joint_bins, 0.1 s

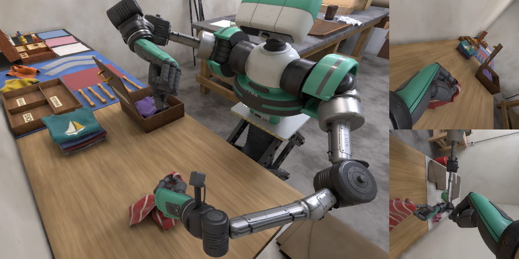R joints 119 34 -84 82 135 -65 -91, 533 19 377, 52 40 -76, -61 80 1, 0, tips 8 48 122, 19 44 123, 6 44 74, -10 40 66, -22 39 59. L joints 72 37 -59 68 129 -74 8, 541 62 163, -65 -66 -36, -75 64 17, 0, tips 9 -46 120, 18 -50 123, 6 -45 63, -10 -43 56, -22 -42 51. Torso joints 225. Base. Camera 749 384 641, -51 -59 -63, -75 66 0

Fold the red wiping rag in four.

128 128 128 128 128 128 128 0 127 130 127 129 127 127 128 128 128 128 128 128 128 128 128 128 128 128 128 128 128 128 0 128 128 128 128 128 128 128 128 128 128 128 128 128 128 128 128 128 128 128
